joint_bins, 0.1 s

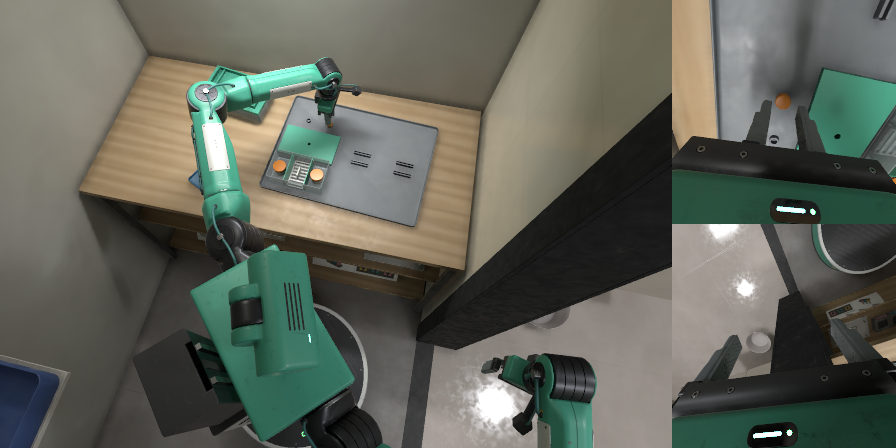R joints 139 67 -115 120 -64 99 -161, 433 -334 1092, 0 0 -100, -53 85 0, 110. L joints 108 76 -119 84 -84 78 -41, 545 614 857, 0 0 -100, -73 -68 0, 30. Torso joints 550. Base. Camera 111 -166 2014, 19 34 -92, 85 -52 -1

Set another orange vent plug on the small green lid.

128 128 128 128 128 128 128 255 125 128 128 128 128 125 128 70 128 128 128 128
